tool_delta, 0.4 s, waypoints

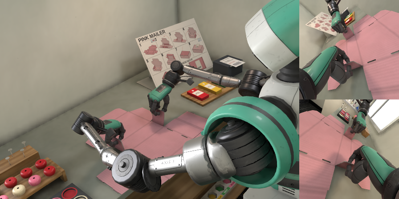R -33 762 1173, -14 98 -11, -79 -18 -59, 0, tips 17 36 106, 20 50 107, 6 45 63, -10 43 56, -22 41 51. L -192 764 1004, 10 99 14, -54 17 -82, 0, tips 16 -37 106, 20 -51 107, 6 -45 63, -10 -43 56, -22 -41 51. Base. Camera 808, -5 50 86, 100 9 0

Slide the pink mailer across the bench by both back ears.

R497500502500500500500t502508497i502492493m500500500r500500500l500500500 L497500502500500500501t503492497i502510493m500500500r500500500l500500500 B472500502
